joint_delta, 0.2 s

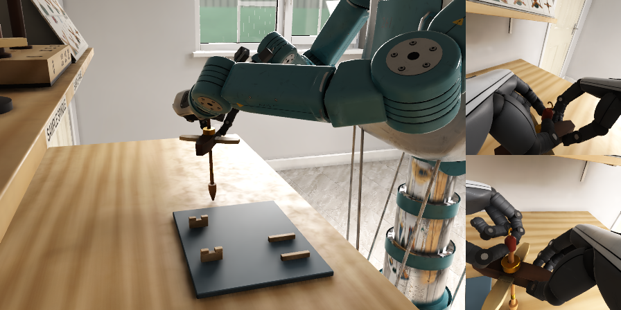R joints 18 32 -42 123 1 -77 93, 454 -130 155, 26 45 -85, 86 -51 -1, 19, tips 15 29 124, 23 63 126, 6 63 125. L joints 53 15 -64 70 98 -42 8, 474 -95 187, -46 -67 -58, -82 57 0, 2, tips 19 -33 107, 18 -56 109, 7 -45 63. Torso joints 399. Base. Camera 582 716 388, -18 -93 -33, -98 19 1

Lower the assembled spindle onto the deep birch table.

R500500500500500501500485t504526491i498483494m500491496 L500499500499501501499502t501501500i500498500m500500500
